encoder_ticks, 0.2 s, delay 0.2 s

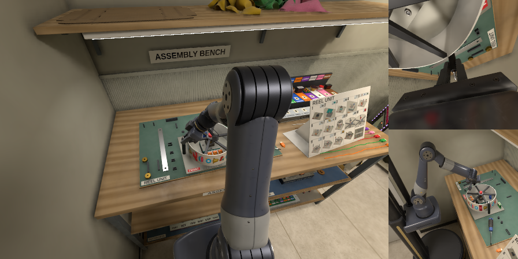R joints 9 32 96 46 52 75, 522 56 128, 23 54 -81, -92 39 0, 16. Torso joints 519. Base. Camera 21 133 688, 69 -18 -70, -25 -97 0
2151,2413,3137,2571,2645,2899,16,519,0,0,2048

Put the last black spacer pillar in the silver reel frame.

2151,2414,3135,2569,2647,2901,31,519,0,0,2048
